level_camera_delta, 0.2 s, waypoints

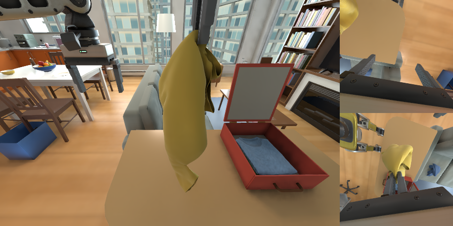R 57 11 270, 0 100 0, -50 0 87, 7. L -214 152 361, 0 100 0, -100 0 0, 110. Base. Head 0 34. Camera 543, 0 56 83, 100 0 0

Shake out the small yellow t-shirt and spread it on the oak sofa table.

R500500500500500500501 L502504493492492492497 B500500500 E500500
